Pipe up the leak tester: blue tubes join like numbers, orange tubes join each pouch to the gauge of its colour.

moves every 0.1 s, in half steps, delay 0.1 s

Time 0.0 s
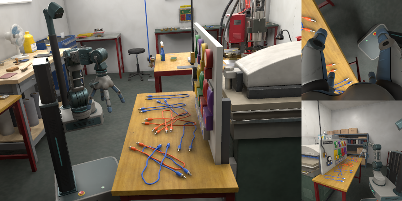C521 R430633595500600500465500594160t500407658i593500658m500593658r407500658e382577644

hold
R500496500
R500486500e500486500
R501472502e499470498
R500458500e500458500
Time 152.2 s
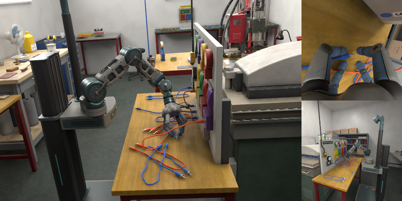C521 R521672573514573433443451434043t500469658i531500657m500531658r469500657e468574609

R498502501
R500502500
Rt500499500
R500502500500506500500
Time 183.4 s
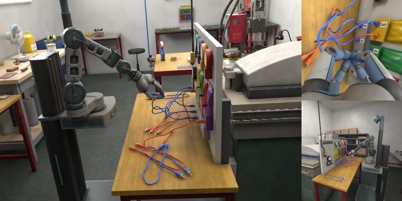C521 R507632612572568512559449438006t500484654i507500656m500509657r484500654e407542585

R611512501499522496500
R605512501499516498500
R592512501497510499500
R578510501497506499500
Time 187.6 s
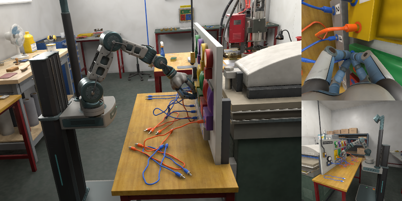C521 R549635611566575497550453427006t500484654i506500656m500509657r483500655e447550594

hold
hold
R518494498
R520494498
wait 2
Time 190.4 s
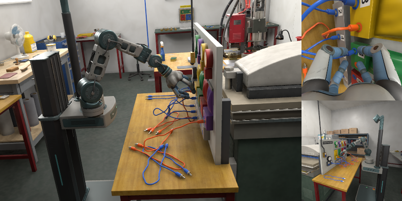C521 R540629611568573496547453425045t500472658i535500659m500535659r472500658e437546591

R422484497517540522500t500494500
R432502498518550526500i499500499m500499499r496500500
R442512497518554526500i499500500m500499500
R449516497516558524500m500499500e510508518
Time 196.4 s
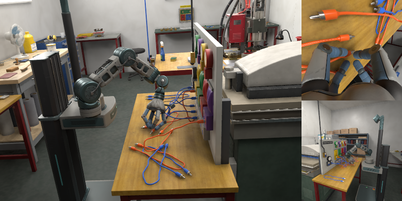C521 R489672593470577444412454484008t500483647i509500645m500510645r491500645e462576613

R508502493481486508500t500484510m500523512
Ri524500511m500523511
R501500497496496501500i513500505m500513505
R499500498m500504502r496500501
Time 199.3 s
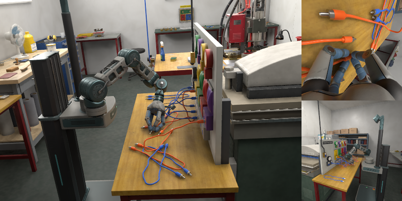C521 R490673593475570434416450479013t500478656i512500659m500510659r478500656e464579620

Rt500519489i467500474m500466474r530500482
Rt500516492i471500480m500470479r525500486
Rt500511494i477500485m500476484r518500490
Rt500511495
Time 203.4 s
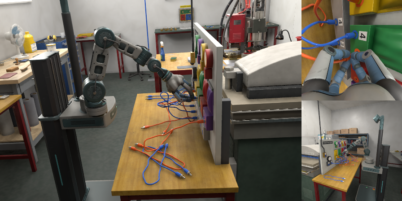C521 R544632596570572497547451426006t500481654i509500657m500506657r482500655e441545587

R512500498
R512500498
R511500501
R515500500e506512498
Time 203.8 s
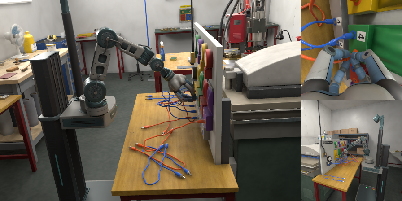C521 R546633596569573496547451426006t500481654i509500657m500506657r482500655e443545588

R518500498e508508500
R522500497e513508500
R527504498e515506502
R531502499
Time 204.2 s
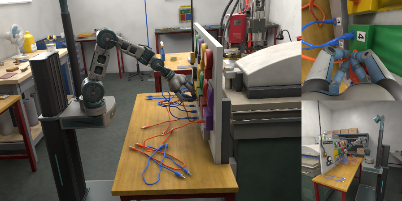C521 R546633596568574496548452426006t500481654i509500657m500506657r482500655e443546587

R535504498
R537504499
R531500499
R525496499
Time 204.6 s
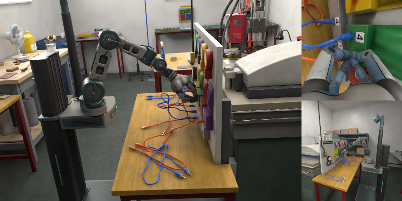C521 R549634596567574496548452426003t500483653i509500657m500505656r483500654e446547588

R530498497
R533498498
hold
hold
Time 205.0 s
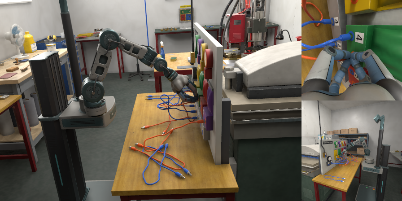C521 R549634596567574496548452427003t500484653i509500656m500506657r483500654e447547588

R516498499
R504498499502500493500t500530477i451500445m500451443r546500456
R499498498502500493500t500523486i461500463m500462462r537500471
R498498501500498492500t500505497i489500489m500491489r514500492
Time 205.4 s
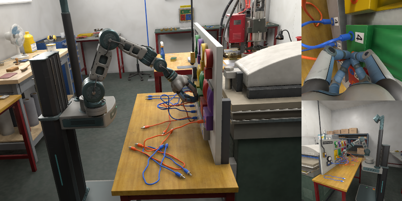C521 R549634596569573497547452426003t500484653i509500657m500505656r483500654e445547587

R498498501499498490500t500492504i513500500m500517500r493500502
R496498501499498490500t500490504i516500501m500520501r490500503
R492500500499500490500t500489504m500518503r488500504
R492498502499500490500t500495502i512500503r493500503
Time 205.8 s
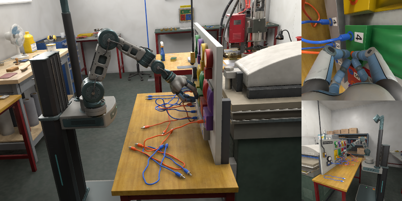C521 R549633596573568497545448427022t500476657i517500655m500518655r478500656e444547587

R494498502499498490500i510500502m500508502
R496500499499498490500t500501500i508500502m500507502
Ri507500502m500506502r501500500
R498500501501500496500
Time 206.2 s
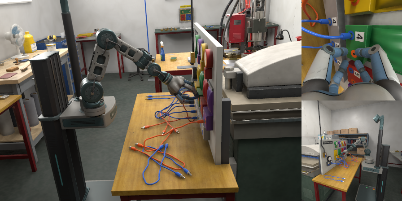C521 R547633596578563497542445428033t500473658i526500657m500525657r473500658e442546587

hold
hold
hold
Rt500505500i496500500m500495500r505500500
Ri495500500
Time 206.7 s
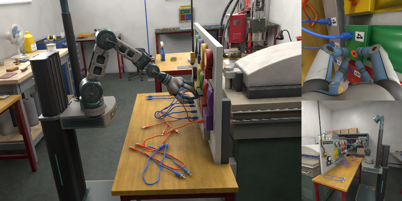C521 R547633596579561497541445427035t500474658i528500658m500528658r474500658e442546587

Rt500505500i494500500m500494500r506500500
Rt500506500i494500500m500494500r506500500
Rt500505500i494500500m500494500r506500500
Rt500506500i494500500m500494500r506500500
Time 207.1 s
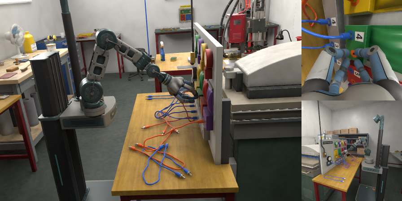C521 R547633596579561497541445427024t500480658i523500658m500522658r480500658e442546588

Rt500506500i494500500m500494500r506500500
Rt500506500i494500500m500494500r506500500
Rt500506500i494500500m500494500r506500500
Rt500506500i494500500m500494500r506500500
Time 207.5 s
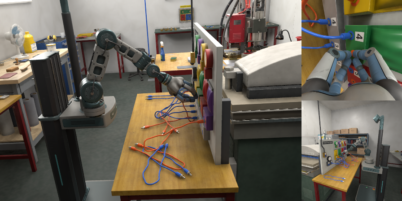C521 R547633596579561497541445427009t500487658i516500658m500515658r487500658e442546588

Rt500506499i494500499m500494499r506500499
Ri493500499m500493499r506500499
Rt500504498i496500498m500496498r505500497
Rt500507497i492500496m500492496r509500495
hold
Rr509500496
Rt500506497
Rr508500496
hold
R490500501
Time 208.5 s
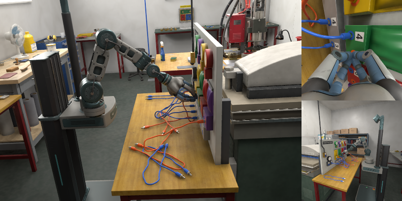C521 R547633596579561497541445427002t500490659i512500658m500511659r489500659e442546588

R471500501t500505497i493500497
R453500502
R440500502r507500496
R434502504t500505497i494500496
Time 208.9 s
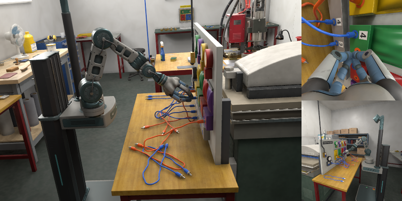C521 R540633597579561497541444427002t500490659i512500659m500511659r489500659e438545587

R434500502m500493496
R442500503
R456500501i494500497
R473502502t500504497r506500496e472502498
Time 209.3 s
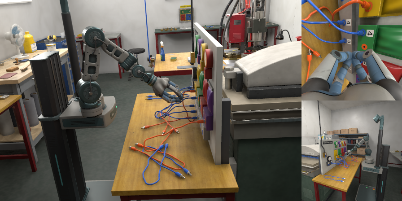C521 R527633597579561497540444427002t500490658i512500658m500511658r489500659e428543585

Rm500494497
hold
R502500499t500504498r506500497
hold
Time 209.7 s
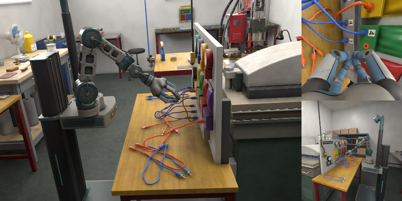C521 R525633597579561497541445427002t500490658i512500658m500511658r489500658e424543585

hold
R499504496497492505500t500503498i495500497m500495497
R499506490495482510500t500496500i502500499m500502499r498500499
R498508482492472515500t500482501i515500500m500515500r484500500
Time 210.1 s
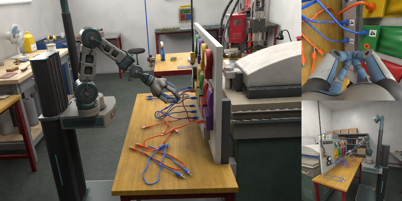C521 R524634597577563499545445430003t500489658i512500658m500511658r489500658e424543585

R499512475491462519500t500474500i523500500m500524500r475500500
R500514473492454521500i521500500m500522500r477500500
R499516469493448519500t500488499
R496516468495442516500r494500499
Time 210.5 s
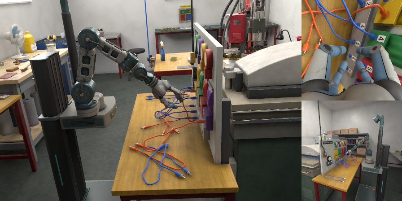C521 R524637592566574515569448449048t500465658i532500658m500532658r467500658e424543580

R496516466498442513500t500500499i502500500m500502500r499500500
R498518465501442510500t500501500
R498520467504442505500r501500500
R499522469507440502500
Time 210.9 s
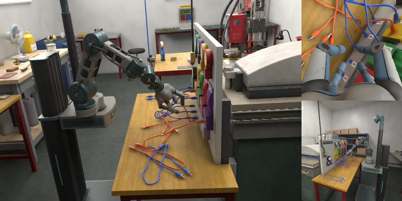C521 R523640586548579539588455484053t500464657i535500657m500535658r464500658e433547570

R499524469508442500500t500501500m500499500
R499538471511446496500i499500500r501500500
R499550475513452496500t500501500
R498560482511466496500r501500500
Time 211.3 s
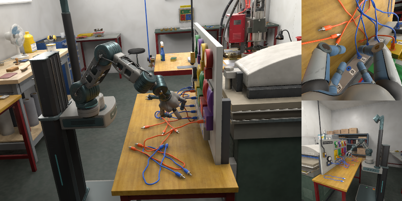C521 R522647580528575560587453517051t500465657i535500657m500535658r465500658e448559557

R499562490507480496500e535560466
R499550496e517544480
R499534498500498500500
R500516500
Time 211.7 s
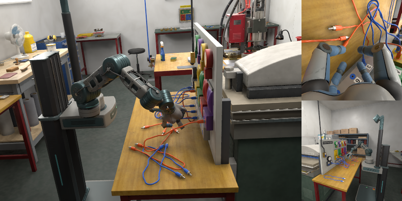C521 R521658578521572566583451527050t500465657i534500657m500534658r465500658e457572548

hold
hold
hold
hold
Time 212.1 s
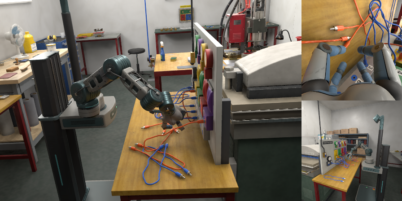C521 R521659578521572566583451527050t500465657i534500657m500534658r465500658e457573548

hold
R497502505492500502500t500505500i495500500m500494500r505500500
R495504510485500505500
R490504516477500507500t500505500i495500500m500494500r505500500
R489506518471502509500t500503499i494500498m500494498r506500498
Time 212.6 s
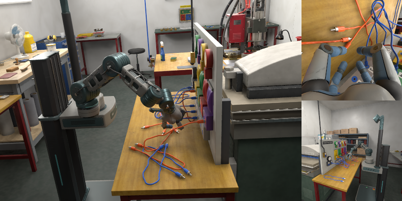C521 R520660579519577561584455530042t500469657i531500657m500530658r469500658e457570551

R489508518468502512500t500514494i479500491m500479490r521500491
R489508520466500513500t500505498i492500497m500491497r509500497
R489510520466500511500t500511495i483500492m500482492r517500492
R489512520468502510500t500493504i510500505m500511505r490500505
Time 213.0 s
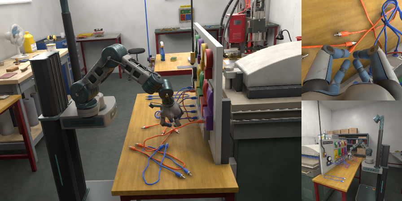C521 R518662582513590542587469538019t500478654i517500653m500516653r482500653e454562561

R489516518468502510500i511500505
R491524518471500509500t500492504
R493536513481500506500
R497546505m500503501
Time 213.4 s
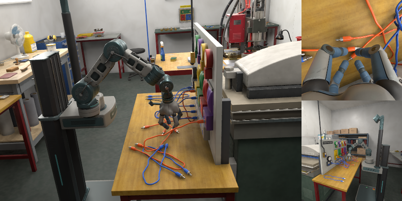C521 R516667586508597522589483543034t500473657i526500657m500526657r474500657e454558572

R500542500
R500530500t500498500i503500500m500503500r497500500
R495514504
R485510507503500501500t500495500i505500500m500504500r495500500
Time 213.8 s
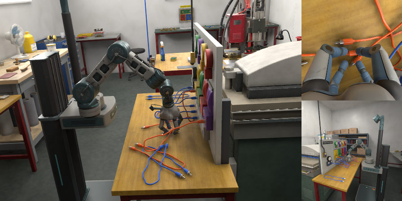C521 R516674586508598520589484543040t500471657i529500657m500531658r472500658e458561574

R482502510506500500500
R481500512510500499500t500495500i505500500m500505500r495500500
R481500512511500496500
R480500510513500496500t500495500i505500500m500506500r495500500
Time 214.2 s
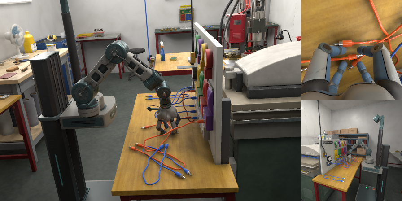C521 R512674588509596525589481542049t500467657i533500657m500535657r467500658e456561573

R480498510515500495500t500495500m500504500r495500500
R483496507520500496500t500492500i505500500m500504500r493500500
R485496507522500495500t500493501m500502500r493500500
R491496505523500493500t500496501i501500500m500499500r497500500
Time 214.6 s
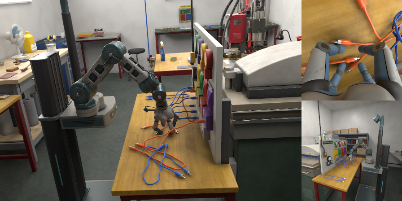C521 R509673590512593535588473539059t500461657i538500657m500539658r461500657e453560570

R499498503529500491500t500504499i492500498m500492498r507500498
R506500500532500490500t500516495i476500492m500476492r525500492e504538451
R513500496532500490500t500530487i457500477m500458478r544500478
R513498496530500489500t500532484i455500471m500456472r546500472
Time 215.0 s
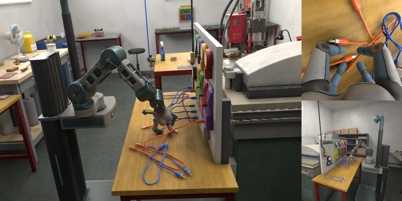C521 R510672591518583553586461533039t500469655i526500654m500527654r472500654e453565562

R511500496524500490500t500522489i469500480m500470480r532500480
R507502496521500493500t500483511i523500513m500521512r477500513
R505500496515500495500
R504500499511500496500
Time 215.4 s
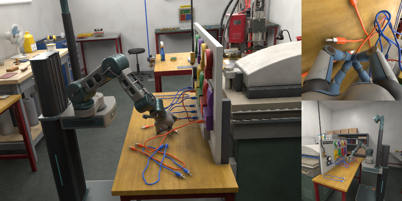C521 R512672590522572566583451526012t500484650i513500650m500515650r487500649e455572554

Rt500484506
Rt500487504
Rt500497500
hold
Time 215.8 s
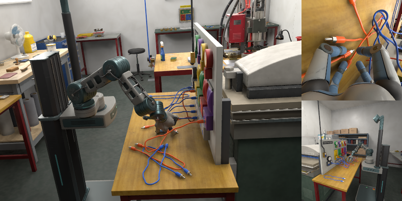C521 R512672590523569568583449524044t500468658i531500658m500531658r469500657e456575551

Rt500501500
R496502501503492497500t500501500
R493504504507484496500
R493504504506486498500
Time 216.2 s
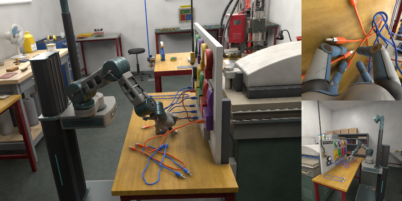C521 R511672591521568570581448526043t500469657i531500658m500531658r469500657e456575551

R497504503t500504500i495500500m500495500r505500500
R499506503
R501508502t500504501i495500500m500494500
R502508499t500504501i495500500m500494500r504500501
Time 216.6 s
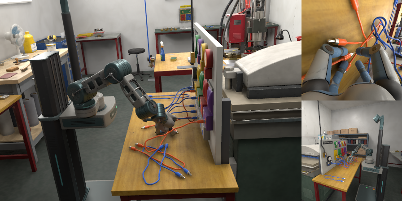C521 R511673591518567572580447529034t500474657i527500658m500526658r474500657e458578549

R500510500t500503501i495500500m500495500r504500501
Rt500504501i495500500m500494500r504500501
Rt500499501i495500500m500494500r498500501
Rt500498500i495500500m500494500
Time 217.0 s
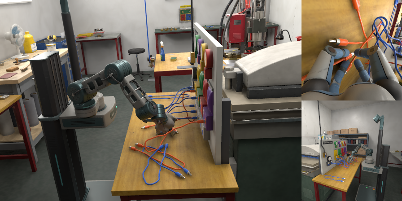C521 R511673591518567572580447529024t500479657i522500658m500521658r478500658e458578549

Ri495500500m500494500r497500500
Ri495500500m500494500
Ri494500500m500494500
Ri494500500m500494500
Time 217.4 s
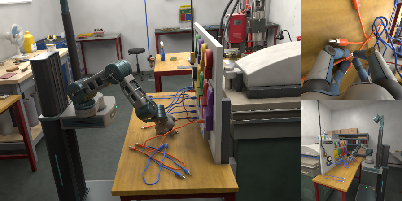C521 R511673591518567572580447529017t500478656i516500658m500514658r478500657e458578549

Ri494500500m500494500
Ri494500500m500494500
Ri494500499
Rt500501500i493500496m500493496r503500499
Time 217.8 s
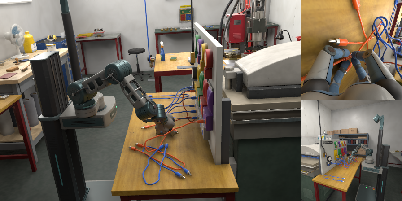C521 R511674591518567572580447529013t500478656i512500659m500510659r478500656e458578549

Rt500509496i481500488m500481488r515500493
R500502500t500517491i471500479m500470478r526500485
Rt500519489i468500476m500468475r529500482
Rt500516492i471500480m500471479r525500486
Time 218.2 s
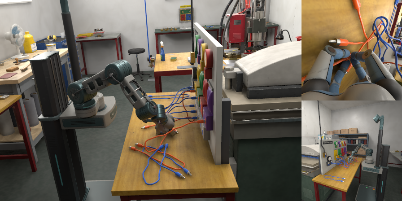C521 R511674591518567572580447529008t500480655i510500657m500507657r480500656e458579549

Rt500511495i477500485m500477485r519500490
hold
hold
R501482502t500506497i485500491m500485491r511500495
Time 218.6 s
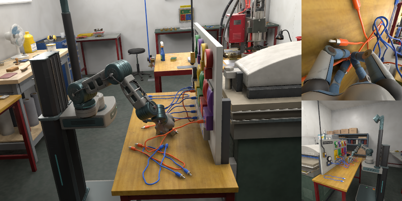C521 R511674591518567572580447529008t500480656i510500657m500507657r480500655e458579549

R503460501500504500500
R503432503498510501500
R506412506498516501500
R512398511499528503500e440428535
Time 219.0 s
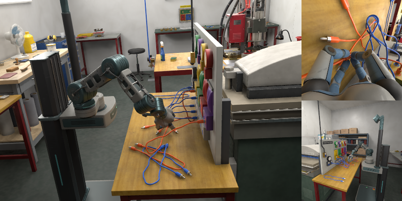C521 R511663592522567571581447525009t500479656i510500658m500508657r480500656e455572551

R515392514499538503500
R518390517498544501500t500508497i482500490m500483490r513500494
R521392519500548500500t500507497i484500491m500485491r511500495
R522392518502550499500t500509496i481500488m500481488r514500493
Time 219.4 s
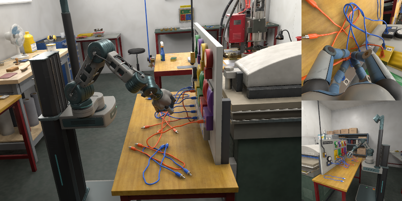C521 R515641594540569561586449502009t500479656i510500658m500508658r480500656e440556561

R521390519502550499500t500511495i478500486m500478486r518500491
R521390521500550500500t500514494i475500484m500475484r521500489
R523392520498550501500t500515492i472500481m500473480r523499486
R523394520500550500500t500517491i470500479m500470478r526499485
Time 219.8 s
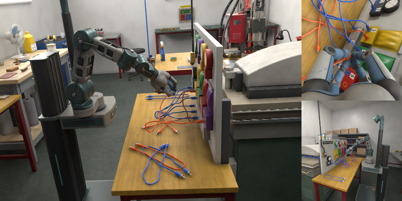C521 R521615598561569540579448467008t500480656i510500657m500507657r481500656e418542576

R523394520500550500500t500518490i468500477m500469476r527499483
R523394520500550500500
R525394519500550500500t500517491r527499484
R537400518499548498500
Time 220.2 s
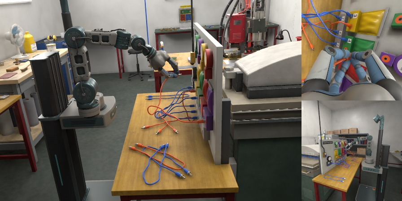C521 R526596601570568519565449444007t500481655i510500657m500507657r481500655e409541579

R551412516499544498500
R561442514499532498500
R566470509499520498500
R557492501499512498500
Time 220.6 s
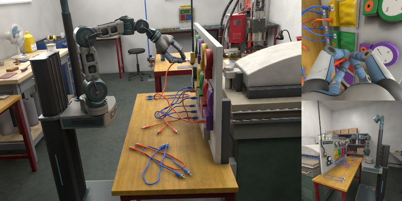C521 R536580604574568500547448429007t500480655i510500657m500507657r481500656e419541581

R542500500
R521502500
hold
hold
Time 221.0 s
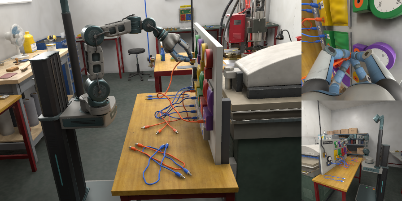C521 R543579603574567497544448427007t500480655i510500657m500507657r481500656e427541585

hold
Rr527499483
R503500501497500499500r527499483
R507498502497498497500r527499483
R509500501r527499483
R510500499r527499483
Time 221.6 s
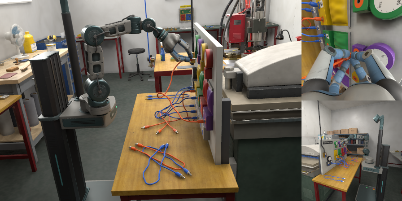C521 R544579604575566497544447428007t500480655i510500657m500507657r481500656e428541585

R510500499r527499483
R511500501r527499483
R508500500t500512494i475500484m500476484r520498489
R513498500t500513494i474500483m500475483r521498488
